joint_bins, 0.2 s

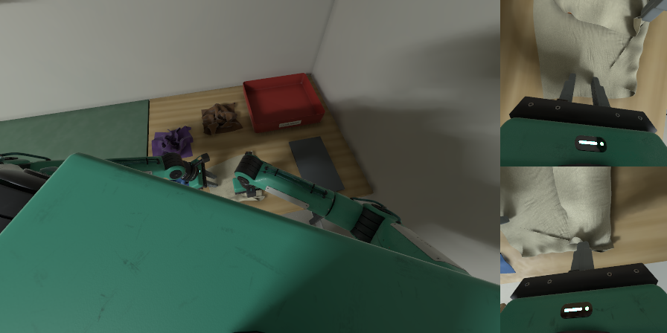R joints 37 4 -83 92 37 -92 53, 372 109 38, 0 0 -100, 49 -87 0, 0. L joints 8 63 -57 111 53 -32 -19, 385 270 17, 26 -46 -85, -87 -49 0, 30. Torso joints 788. Base. Head 18 62. Camera 115 22 780, 44 14 -88, 31 -95 0

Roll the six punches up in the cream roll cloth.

125 126 126 128 125 128 131 0 128 128 128 128 128 128 128 70 128 128 128 128 128 128
